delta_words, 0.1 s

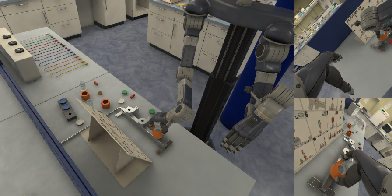R 94 787 596, 0 100 1, -77 0 64, 51, tips 16 13 124, 24 79 125, 6 79 125, -10 42 56, -22 42 51. L 381 603 416, 0 100 0, 88 0 48, 96, tips 15 12 123, 21 -106 124, 4 -106 125, -13 -107 122, -28 -104 102. Base. Camera 895, 3 68 73, 100 -4 0

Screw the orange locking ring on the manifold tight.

R left 1 tipaway 0 open 1t500499500i500501500m500501500r500499500l501499501 L right 0 B500500500
